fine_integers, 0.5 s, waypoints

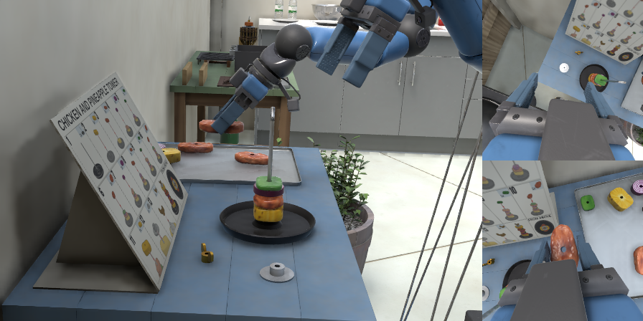R 632 -65 164, 63 -11 -77, -17 -99 0, 55. L 503 325 339, 46 5 -88, 10 -99 0, 94. Base. Camera 778 1197 474, -14 -94 -30, -99 14 3
63157,-6451,16386,28877,-2450,10493,5492,50345,32521,33854,-30238,-1520,-7483,9400,0,0,0

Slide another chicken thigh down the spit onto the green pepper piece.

57079,9576,27651,28874,-2498,10486,5234,50351,32511,33861,-30240,-1518,-7485,9400,-9,1,0
